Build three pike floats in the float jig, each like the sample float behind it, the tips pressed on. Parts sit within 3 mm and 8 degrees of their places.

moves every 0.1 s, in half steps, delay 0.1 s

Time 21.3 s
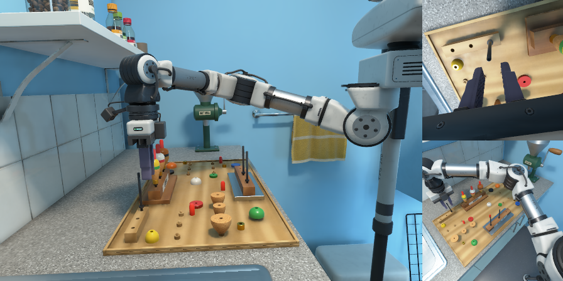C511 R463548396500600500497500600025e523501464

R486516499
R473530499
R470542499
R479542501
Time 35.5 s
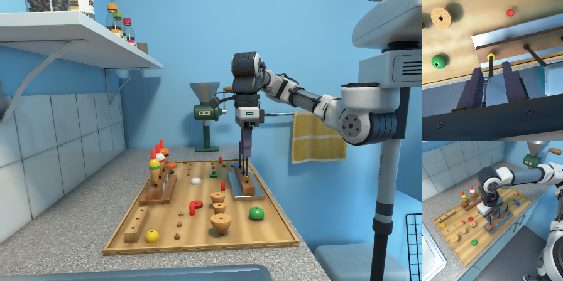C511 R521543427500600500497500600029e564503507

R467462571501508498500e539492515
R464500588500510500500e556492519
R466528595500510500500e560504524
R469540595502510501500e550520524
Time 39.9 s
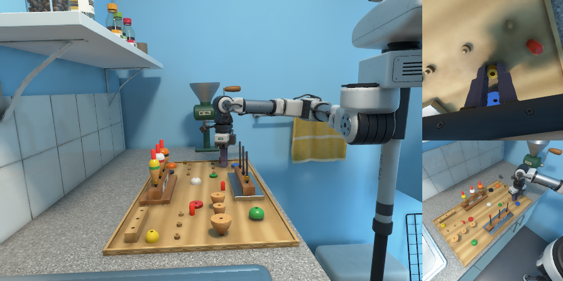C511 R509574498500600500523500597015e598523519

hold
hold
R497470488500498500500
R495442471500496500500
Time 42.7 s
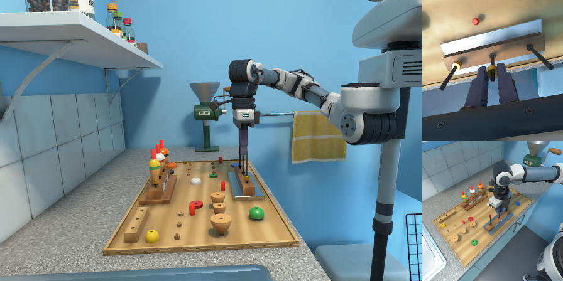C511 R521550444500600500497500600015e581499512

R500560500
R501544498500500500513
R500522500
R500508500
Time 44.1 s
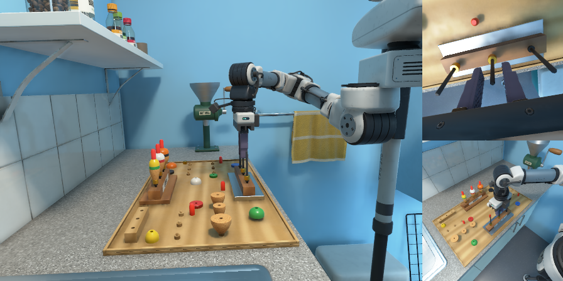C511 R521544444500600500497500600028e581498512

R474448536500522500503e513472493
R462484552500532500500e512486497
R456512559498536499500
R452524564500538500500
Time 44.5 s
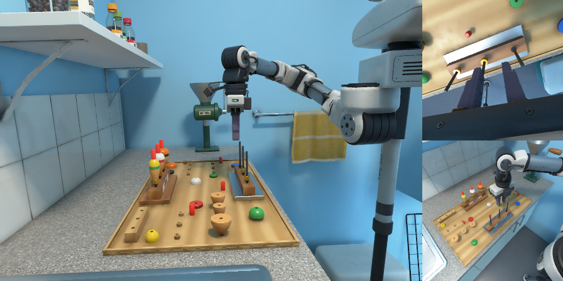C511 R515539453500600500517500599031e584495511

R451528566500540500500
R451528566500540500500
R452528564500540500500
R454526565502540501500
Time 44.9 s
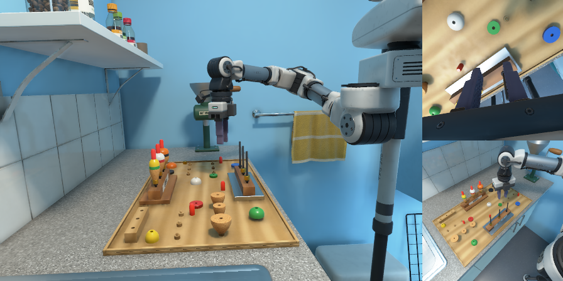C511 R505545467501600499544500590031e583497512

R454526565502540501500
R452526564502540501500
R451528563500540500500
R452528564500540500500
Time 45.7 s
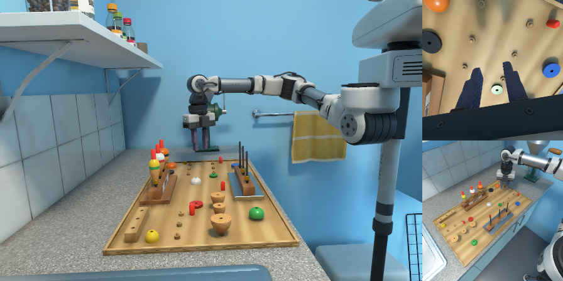C511 R486555492501600500584500555031e576501511

R452528564500540500500
R452528564502540501500
R452526564502538501500
R457524558500534503500
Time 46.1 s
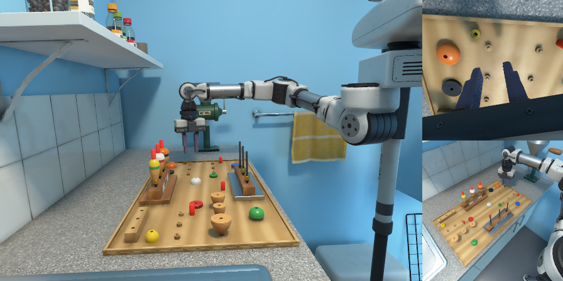C511 R476561505501600500596499529031e568505510

R465520548500530500500
R479512530502518501500
R491504511
hold
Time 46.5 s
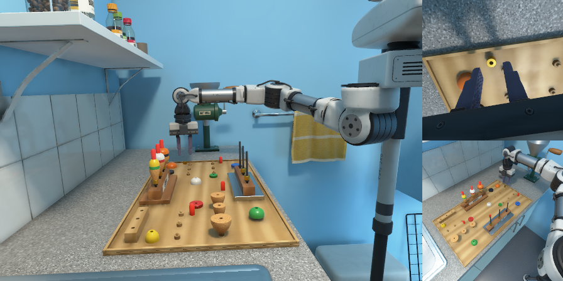C511 R470564514500600500599500512031e561508507

hold
R498522499
R497542498
R498548496
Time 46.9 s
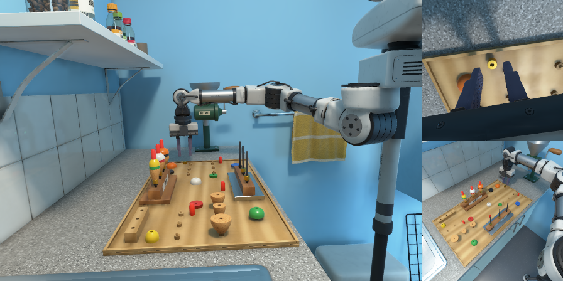C511 R470567514500600500599500512031e561509507

R500536497
R501522498
hold
hold
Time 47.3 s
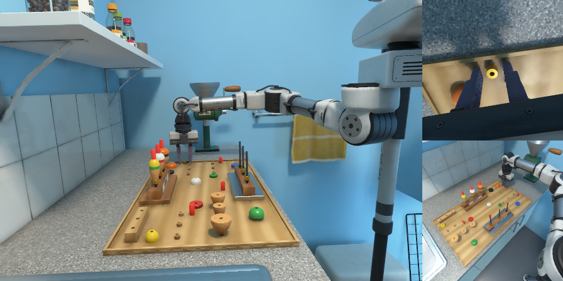C511 R470573513500600500599500512031e561513508

R500498500500500500469
hold
hold
hold
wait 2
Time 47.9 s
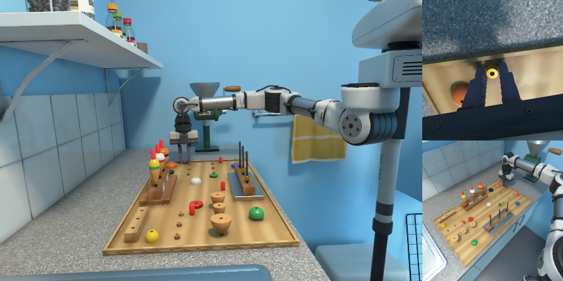C511 R470573513500600500599500512015e561513508

hold
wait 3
R506474492500494500500
R515450484500486500500
R528442471500476500500
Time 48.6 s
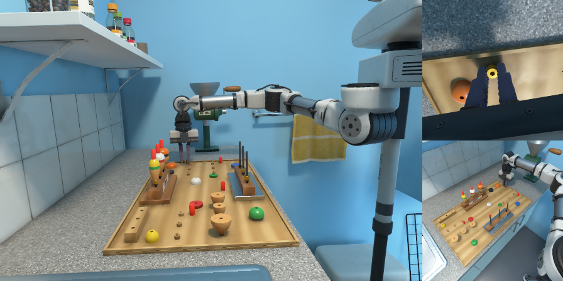C511 R471570512500600500599500515014e562512508

R539456460498468499500
R544466453498462499500
R545470452500462500500
R544470453500462500500
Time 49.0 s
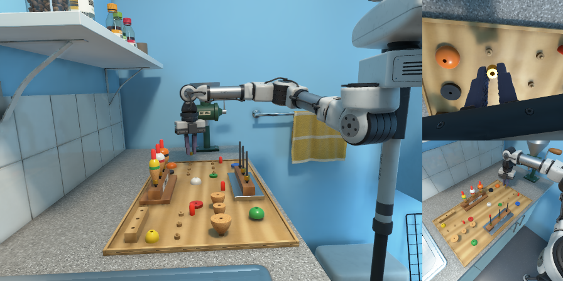C511 R480560503500600501592500540014e571505511

R544470453498462499500
R544470453498462499500e535476504
R544470453500462500500e533476503
R544470453500462500500
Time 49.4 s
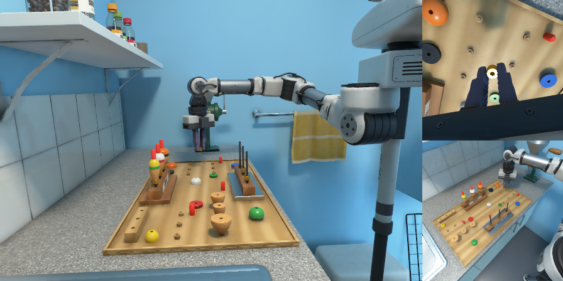C511 R489554493499600500577500564014e579500512

R544472453498462499500
R544470453498462499500
R544470453500462500500
R544470453501462498500
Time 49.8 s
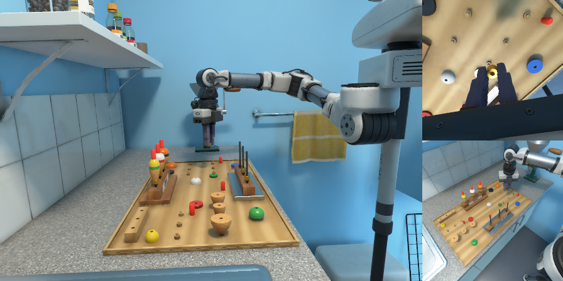C511 R497549485500600500560500580014e583499513

R544472453501462498500
R544472453498462499500
R544472453498462499500
R544470453500462500500
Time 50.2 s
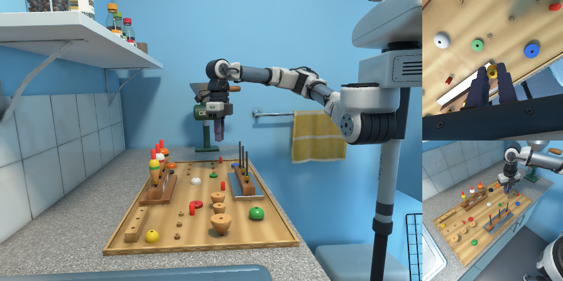C511 R506543475500600500536500593014e588497513

R544470453500462500500
R544472453500462500500
R542476456500464497500
R533494465500472497500
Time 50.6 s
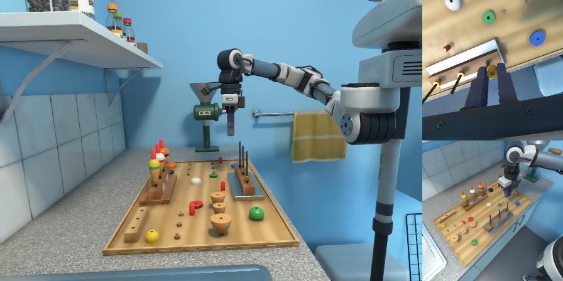C511 R515537466499600500509500600014e591496513

R521512476500480500500
R510514487500490500500
R504506495
hold
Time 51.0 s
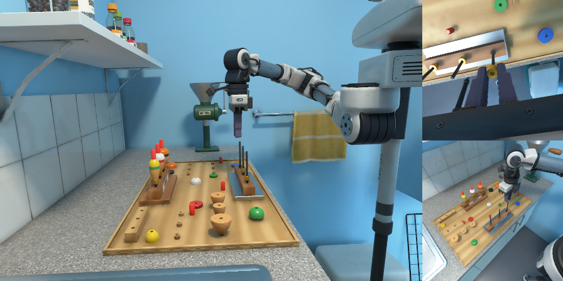C511 R519538461500600500497500600014e592498514

hold
R507510501
R512518501
R509522502
R504524501e508508503
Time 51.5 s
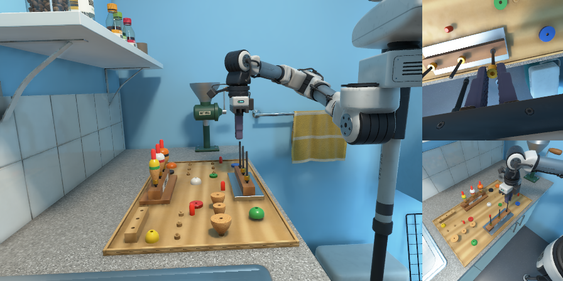C511 R520540461500600500497500600014e593499514

R500538500e506510505
R500552500
R500566500
R501572498
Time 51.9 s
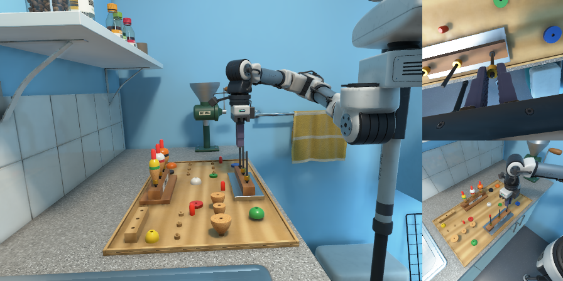C511 R521549461500600500497500600014e594503515

R501562498
R500544500499500502514
R500524500
hold
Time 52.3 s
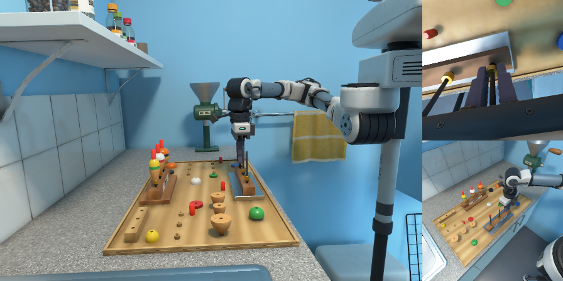C511 R521561461500600500497500600014e594508517

hold
hold
hold
R500468500
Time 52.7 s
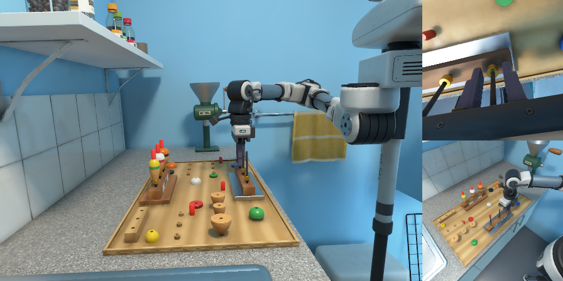C511 R521561461500600500497500600028e594508517

R500434500
R498404496
R497398488
R490414461e467444477
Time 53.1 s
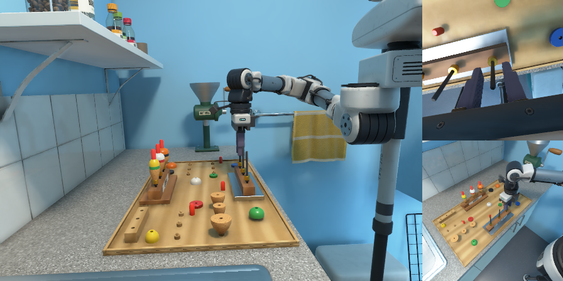C511 R521547461499600500497500600028e593501515

R482444432501500498514e445446472
R475486409e424460471
R471520398e413472468
R470540395e400504472
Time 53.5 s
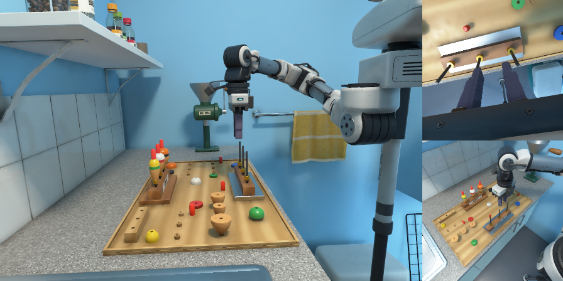C511 R518537449500600501497499600028e584493510

R472544397e392524469
R472546397497500500500
R472546397
R472544397
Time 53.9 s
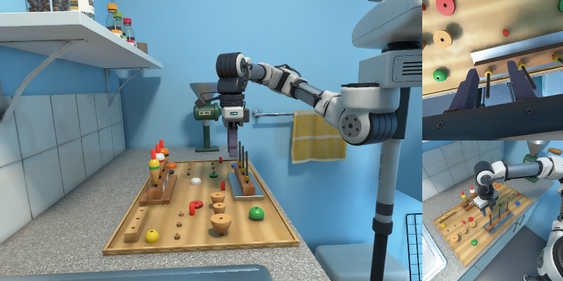C511 R512546427500600501497499600042e562495503

R472544397e398532435
R472544397e401542432
R472544399
R475536415
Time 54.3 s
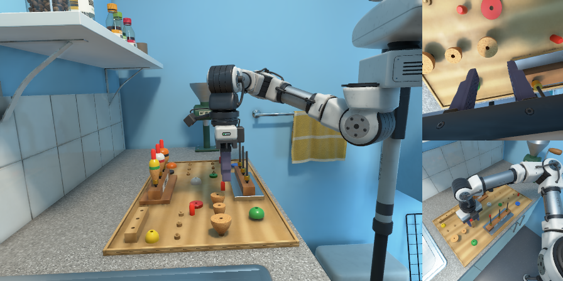C511 R505557403500600500497500600042e538500486

R482528435
R490516464
hold
hold
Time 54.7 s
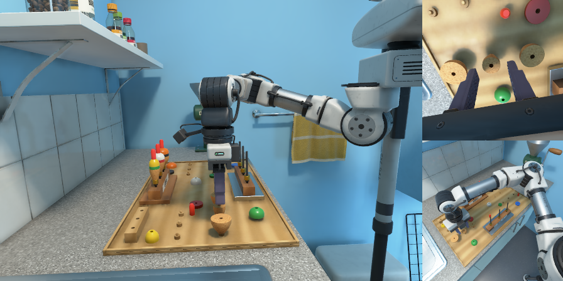C511 R502562392500600501498499600042e531501478

hold
hold
R500516500
R500530500
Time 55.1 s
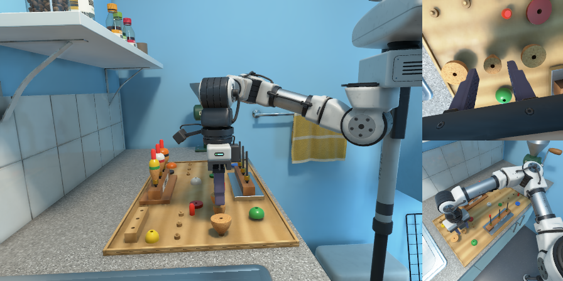C511 R502562392500600500497500600042e531501479

R500534500
R500526500
R500514500
hold
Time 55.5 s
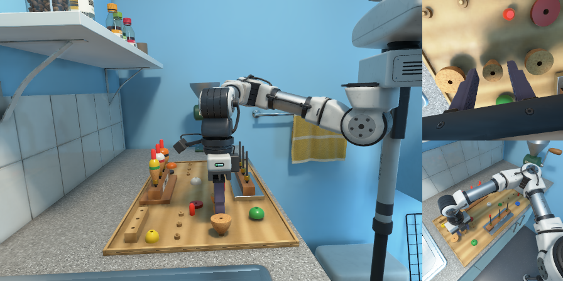C511 R502568392500600500497500600042e531504479

hold
R500500500500498500478
hold
hold
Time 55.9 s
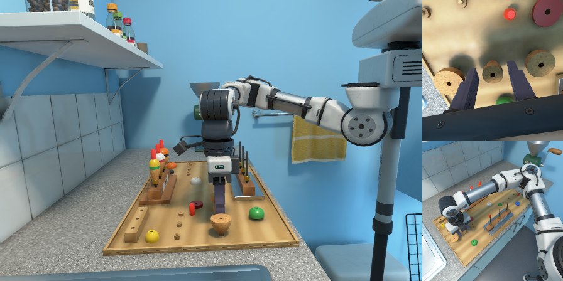C511 R502568392500600500497500600042e531504479

hold
hold
hold
hold
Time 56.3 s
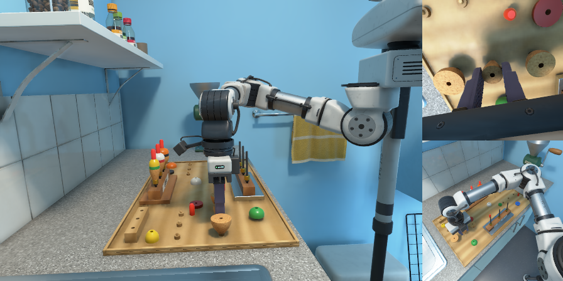C511 R502568392500600500497500600027e531504479

hold
hold
R500500500500500500490
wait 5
R502470504
R504438511
R515414527
R524408544
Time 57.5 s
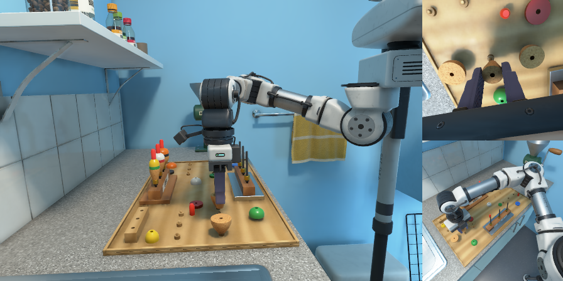C511 R503560393500600500496500600027e532502480

R533416564
R541428578
R545438586
R546442587
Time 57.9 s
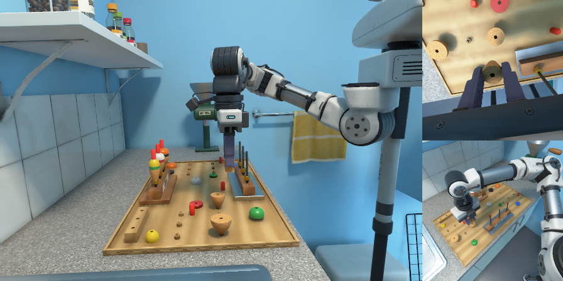C511 R510543407500600500496500600027e543495489

R544446583501502498500
R540454575
R531482555
R518506535
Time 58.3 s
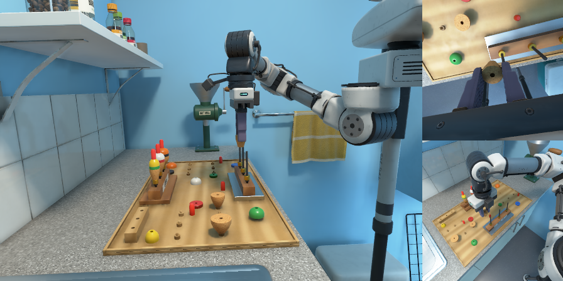C511 R519533423500600500497500600027e559495501

R506514515
R502506504
hold
R500500500
R500502500
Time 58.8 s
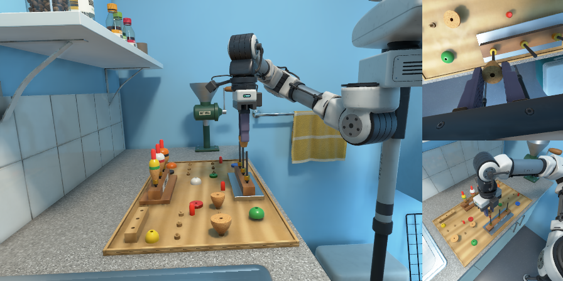C511 R520534426500600500497500600027e563497504

R507508501
R513516500e511502506
R510520500
R504522501
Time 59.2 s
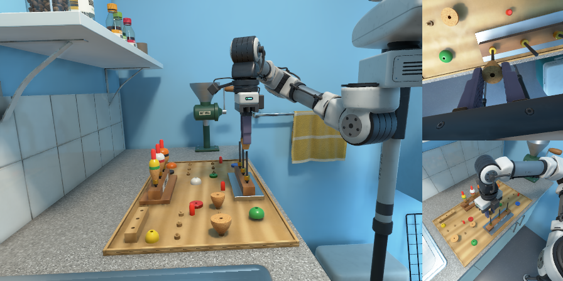C511 R522537426500600500497500600027e564497505

R500530500
R500542500
R500556500
R500564500
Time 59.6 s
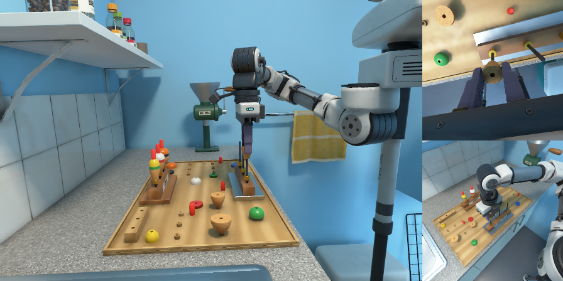C511 R522544426500600500497500600027e564500506

R500558500
R500540500499500502513
R500520500
hold
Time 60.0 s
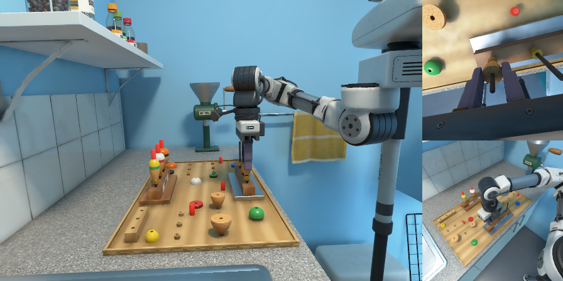C511 R522554426500600500497500600027e563505507

R500500500
hold
hold
hold
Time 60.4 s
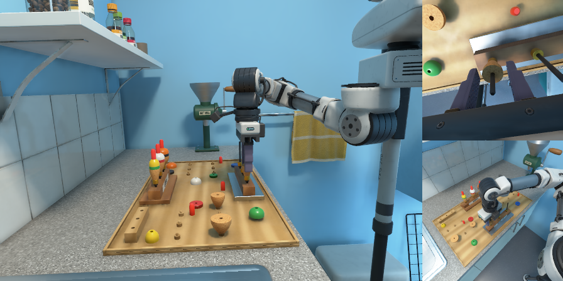C511 R522555426500600500497500600040e563506507

hold
hold
R494476501
R486456499
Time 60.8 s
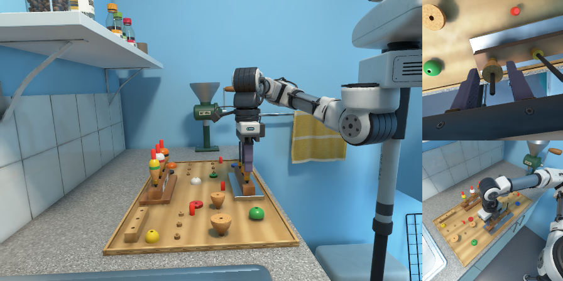C511 R522553426500600500497500600040e563505507

R465460496
R447486489501498498509
R433518475
R431540461500500500500
